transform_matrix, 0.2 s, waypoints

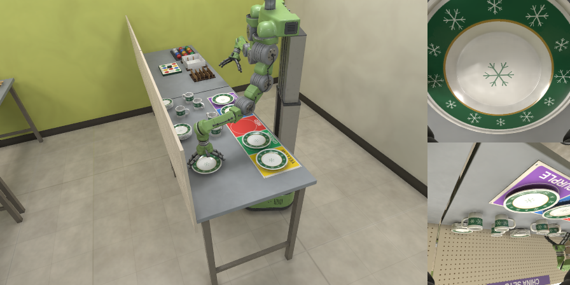R 262 -537 974, 41 53 -74, -79 62 0, 126, tips 18 -101 127, 18 102 128, -18 102 128, -18 -102 129. L 438 479 837, 0 0 -100, 96 28 0, 126, tips 19 100 127, 18 -102 129, -18 -102 129, -18 102 129. Base. Camera 303 1685 1919, 5 -79 -61, -100 -1 -7
right matrix: -0.460 -0.786 0.414 0.262 -0.584 0.619 0.525 -0.537 -0.668 0.000 -0.744 0.974; gripper: 0.126; thumb: 0.018 -0.101 0.127; index: 0.018 0.102 0.128; middle: -0.018 0.102 0.128; ring: -0.018 -0.102 0.129
left matrix: -0.277 0.961 -0.003 0.438 0.961 0.277 0.001 0.479 0.002 -0.002 -1.000 0.837; gripper: 0.126; thumb: 0.019 0.100 0.127; index: 0.018 -0.102 0.129; middle: -0.018 -0.102 0.129; ring: -0.018 0.102 0.129
base: 0.000 0.000 0.000

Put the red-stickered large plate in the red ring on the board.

right index: 0.018 0.102 0.129; middle: -0.018 0.102 0.129
left matrix: -0.262 0.965 -0.001 0.438 0.965 0.262 0.002 0.480 0.003 -0.001 -1.000 0.829; thumb: 0.019 0.101 0.127
